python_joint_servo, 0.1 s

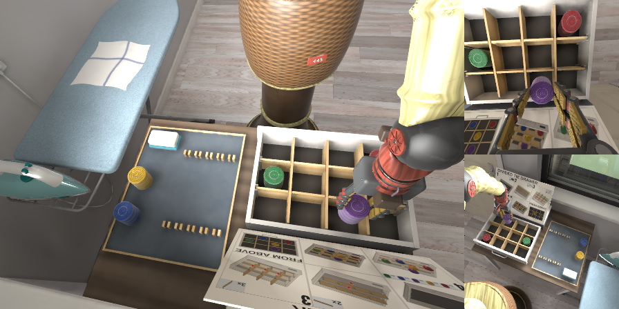R joints 8 34 35 75 0 35 15, 653 -85 153, 0 0 -100, 39 92 0, 54. Torso joints 415. Camera 773 -332 728, -49 1 -87, 22 97 -11
arm.servo_j([0.139, 0.602, 0.616, 1.313, 0.006, 0.606, 0.258])
arm.gripper.move(0.054)
torso.move(0.415)

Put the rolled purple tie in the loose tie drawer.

arm.servo_j([0.140, 0.616, 0.618, 1.305, 0.006, 0.598, 0.257])
arm.gripper.move(0.049)
